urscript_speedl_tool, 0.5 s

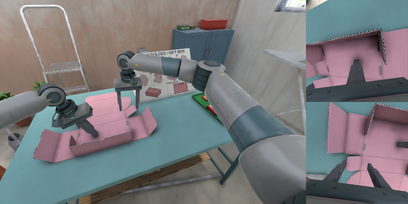R -134 458 558, -8 100 -2, -95 -9 -31, 79. L -277 499 406, 29 95 11, -90 31 -30, 0. Base. Head -21 37. Camera 1314, 0 60 80, 100 0 0

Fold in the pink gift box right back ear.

speedl(in_tool([0.000, 0.134, -0.005, -0.30, 0.00, 0.00]), a=5) # right
rq_move(104) # right
speedl(in_tool([-0.001, 0.001, 0.000, 0.00, 0.00, 0.00]), a=5) # left
rq_move(255) # left
set_base([0.000, 0.001, 0.005])
set_head([0.00, 0.00])
